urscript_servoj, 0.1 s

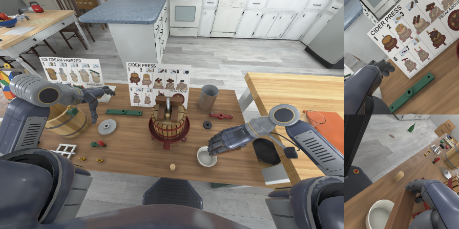R joints 82 68 -90 117 106 -89 -71, 289 -210 177, 0 0 -100, -29 96 0, 96, tips 15 -23 117, 22 118 118, 4 117 120, -13 108 121, -28 106 101. L joints 88 64 -65 121 67 -88 15, 402 335 264, 0 0 -100, -100 9 0, 96, tips 15 34 109, 21 -126 109, 4 -128 111, -13 -128 107, -30 -122 87. Torso joints 559. Base. Head 5 54. Camera 105 6 671, 58 5 -81, 9 -100 0
servoj([1.4384, 1.1888, -1.5702, 2.0359, 1.8426, -1.5454, -1.2463]) # right
rq_move(0) # right
set_thumb([0.015, -0.023, 0.117]) # right
set_index([0.022, 0.118, 0.118]) # right
set_middle([0.004, 0.117, 0.120]) # right
set_ring([-0.013, 0.108, 0.121]) # right
set_little([-0.028, 0.106, 0.101]) # right
servoj([1.5410, 1.1221, -1.1300, 2.1164, 1.1731, -1.5368, 0.2665]) # left
rq_move(0) # left
set_thumb([0.015, 0.034, 0.109]) # left
set_index([0.021, -0.126, 0.109]) # left
set_middle([0.004, -0.128, 0.111]) # left
set_ring([-0.013, -0.128, 0.107]) # left
set_little([-0.030, -0.122, 0.087]) # left
set_torso([0.559])
set_base([0.000, 0.000, 0.0000])
set_head([0.0876, 0.9497])

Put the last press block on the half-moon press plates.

servoj([1.2937, 1.2402, -1.4594, 2.0728, 1.8833, -1.4930, -1.0306]) # right
set_thumb([0.014, -0.016, 0.119]) # right
set_index([0.021, 0.104, 0.124]) # right
set_middle([0.004, 0.108, 0.122]) # right
servoj([1.5421, 1.1207, -1.1312, 2.1163, 1.1724, -1.5358, 0.2651]) # left
set_thumb([0.015, 0.034, 0.108]) # left
set_little([-0.030, -0.123, 0.087]) # left
set_base([0.000, 0.000, 0.0001])
set_head([0.0855, 0.9497])
